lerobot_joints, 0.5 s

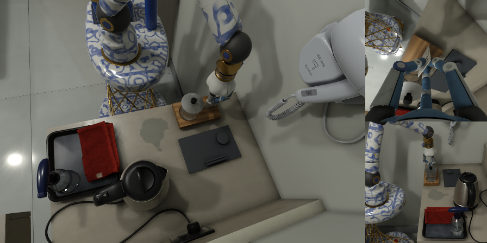R joints -57 18 -20 108 11 51 28, 392 288 88, 4 9 -100, 100 5 4, 0, tips 0 -8 146, 6 4 146, -5 4 146. Torso joints 472. Base. Camera 659 7 673, -33 23 -92, 26 96 14
{"j1.pos": -56.6, "j2.pos": 17.6, "j3.pos": -20.3, "j4.pos": 108.5, "j5.pos": 11.4, "j6.pos": 50.5, "j7.pos": 27.5, "grip.pos": 0, "thumb_x.pos": 0.0, "thumb_y.pos": -8.5, "thumb_z.pos": 145.7, "index_x.pos": 5.7, "index_y.pos": 3.6, "index_z.pos": 145.8, "middle_x.pos": -4.6, "middle_y.pos": 3.5, "middle_z.pos": 146.4, "t1.pos": 472.5, "forward.pos": 0.0, "left.pos": 0.0, "turn_left.pos": 0.0}

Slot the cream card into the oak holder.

{"j1.pos": -56.6, "j2.pos": 17.8, "j3.pos": -20.4, "j4.pos": 108.5, "j5.pos": 11.1, "j6.pos": 50.8, "j7.pos": 27.6, "grip.pos": 8, "thumb_x.pos": 0.0, "thumb_y.pos": 7.6, "thumb_z.pos": 136.2, "index_x.pos": -13.8, "index_y.pos": -7.5, "index_z.pos": 131.1, "middle_x.pos": 16.0, "middle_y.pos": -9.5, "middle_z.pos": 130.6, "t1.pos": 472.4, "forward.pos": 0.0, "left.pos": -0.1, "turn_left.pos": 0.0}
